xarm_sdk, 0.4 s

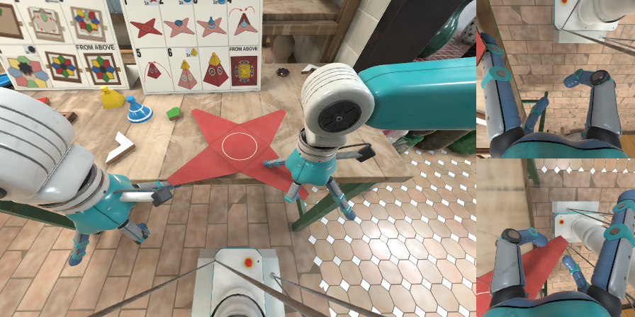R 295 -143 829, -11 -12 -99, -71 70 -1, 36, tips 0 -25 111, 96 0 109, 0 25 111, -99 0 105. L 228 192 850, 0 2 -100, -70 -71 -2, 36, tips 0 25 111, 94 0 110, 0 -25 111, -95 0 110. Base. Head 0 55. Camera 147 0 1160, 57 0 -82, 0 -100 0
right.set_servo_cartesian([295.2, -142.6, 829.0, -179.7, -9.5, -134.4])
right.set_gripper_position(243)
right.move_thumb(0.0, -24.8, 111.4)
right.move_index(96.3, 0.0, 108.5)
right.move_middle(0.0, 24.6, 111.2)
right.move_ring(-99.4, 0.0, 105.2)
left.set_servo_cartesian([227.8, 191.9, 850.0, -179.1, 0.8, -44.5])
left.set_gripper_position(244)
left.move_thumb(0.0, 25.0, 111.5)
left.move_index(94.2, 0.0, 110.4)
left.move_middle(0.0, -24.6, 111.1)
left.move_ring(-94.5, 0.0, 110.1)
base.move(0.0, 0.0, 0.0)
head.move(-0.1, 54.9)

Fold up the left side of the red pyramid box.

right.set_servo_cartesian([295.1, -142.9, 826.6, -179.7, -11.0, -134.4])
right.set_gripper_position(244)
right.move_thumb(0.0, -25.5, 111.5)
right.move_index(96.4, 0.0, 108.8)
right.move_middle(0.0, 25.2, 111.5)
right.move_ring(-103.1, 0.0, 99.4)
left.set_servo_cartesian([255.6, 165.1, 902.7, -179.2, 2.9, -44.4])
left.set_gripper_position(246)
left.move_index(96.7, 0.0, 108.0)
left.move_middle(0.0, -24.9, 111.5)
left.move_ring(-96.7, 0.0, 108.0)
base.move(-0.2, 0.0, 0.0)
head.move(-0.2, 54.9)
